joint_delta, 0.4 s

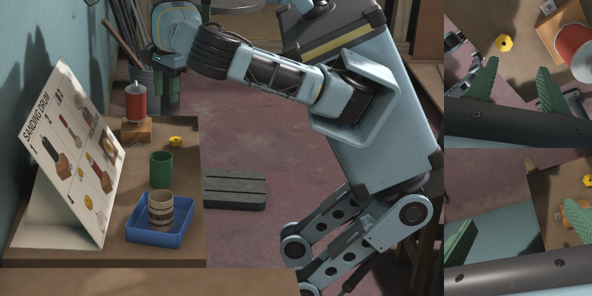R joints 154 39 -88 109 -56 103 -105, 401 -160 284, 0 0 -100, 0 100 0, 110. L joints 142 17 -102 93 -68 84 118, 494 39 141, -1 0 -100, 72 -70 -1, 48. Torso joints 369. Camera 365 1787 929, -1 -88 -47, -100 -1 4

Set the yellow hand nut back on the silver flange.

R500500500501500500500500 L451525447597433416560499
